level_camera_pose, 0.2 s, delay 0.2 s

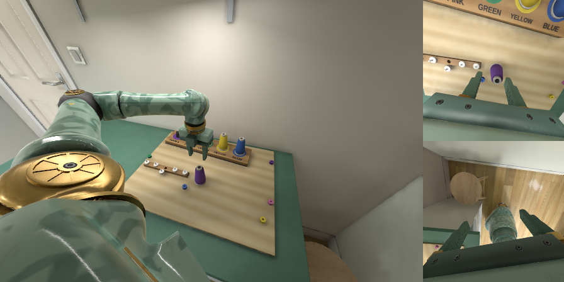R 446 325 -123, 0 100 -1, 3 -1 -100, 110. L -54 402 411, -1 100 1, 93 1 -38, 49. Base. Head 48 39. Camera 545, 0 63 78, 100 0 0
R611581219500600499503499400110 L487600353499600501593501462049 B500500500 E500500

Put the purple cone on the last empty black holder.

R612581219 L488606346500600500593500462049 E499500
